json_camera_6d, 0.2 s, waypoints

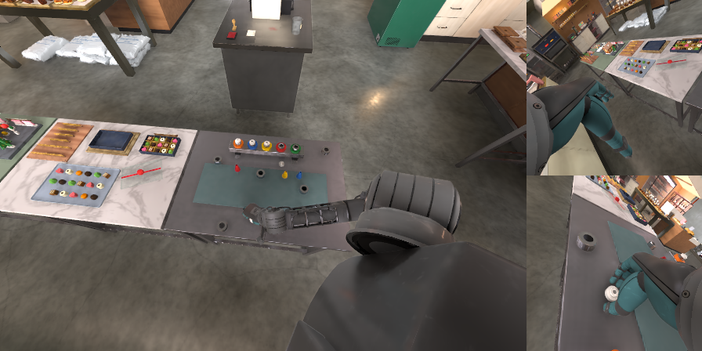R -49 200 807, 0 47 88, -78 -56 30, 41, tips 15 19 125, 24 75 126, 6 75 126, -10 40 66. L -487 285 280, 0 47 88, 86 44 -24, 96, tips 15 12 123, 21 -106 124, 4 -106 125, -13 -107 122. Base. Head -60 62. Camera 819, 0 -47 -88
{"right": {"position": [-0.049, 0.200, 0.807], "rotation": [-0.631, 0.683, -0.368, -0.776, -0.557, 0.298], "gripper": 0.041, "thumb": [0.015, 0.019, 0.125], "index": [0.024, 0.075, 0.126], "middle": [0.006, 0.075, 0.126], "ring": [-0.010, 0.040, 0.066]}, "left": {"position": [-0.487, 0.285, 0.280], "rotation": [0.504, -0.762, 0.407, 0.864, 0.444, -0.238], "gripper": 0.096, "thumb": [0.015, 0.012, 0.123], "index": [0.021, -0.106, 0.124], "middle": [0.004, -0.106, 0.125], "ring": [-0.013, -0.107, 0.122]}, "base": [0.000, 0.000, 0.000], "head": [-1.042, 1.080]}

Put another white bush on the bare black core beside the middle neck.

{"right": {"position": [-0.049, 0.200, 0.807], "rotation": [-0.633, 0.680, -0.369, -0.774, -0.558, 0.299], "gripper": 0.030, "thumb": [0.015, 0.025, 0.125], "index": [0.024, 0.069, 0.126], "middle": [0.007, 0.070, 0.126], "ring": [-0.010, 0.040, 0.066]}, "left": {"position": [-0.487, 0.285, 0.280], "rotation": [0.504, -0.762, 0.407, 0.864, 0.444, -0.237], "gripper": 0.096, "thumb": [0.015, 0.012, 0.123], "index": [0.021, -0.106, 0.124], "middle": [0.004, -0.106, 0.125], "ring": [-0.012, -0.107, 0.122]}, "base": [0.000, 0.000, 0.000], "head": [-1.041, 1.080]}
